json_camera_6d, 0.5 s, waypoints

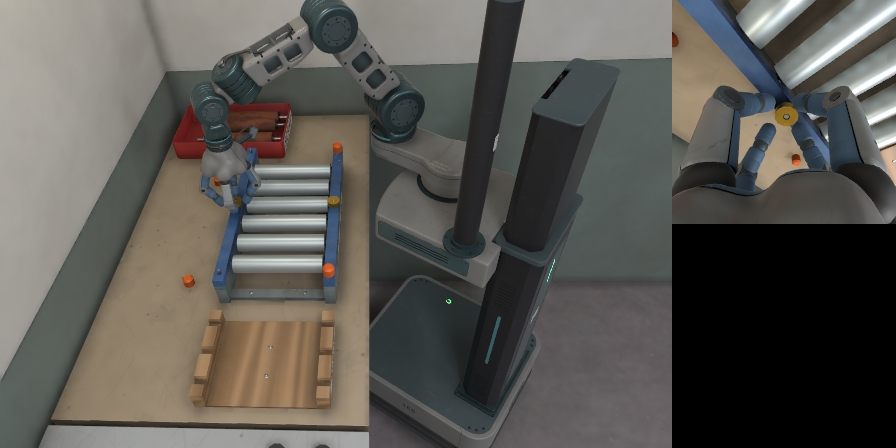R -243 -60 1252, 5 71 71, 10 70 -71, 37, tips 0 -28 157, 28 0 158, 0 28 157, -29 0 157. Base. Camera 933, -5 -70 -71
{"arm": {"position": [-0.243, -0.060, 1.252], "rotation": [0.994, -0.108, 0.036, 0.101, 0.701, -0.706], "gripper": 0.037, "thumb": [0.000, -0.028, 0.157], "index": [0.028, 0.000, 0.158], "middle": [0.000, 0.028, 0.157], "ring": [-0.029, 0.000, 0.157]}, "base": [0.000, 0.000, 0.000]}

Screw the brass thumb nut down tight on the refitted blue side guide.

{"arm": {"position": [-0.243, -0.060, 1.252], "rotation": [0.389, -0.667, 0.635, 0.920, 0.240, -0.311], "gripper": 0.028, "thumb": [0.000, -0.023, 0.157], "index": [0.023, 0.000, 0.158], "middle": [0.000, 0.024, 0.157], "ring": [-0.025, 0.000, 0.157]}, "base": [0.000, 0.000, 0.000]}
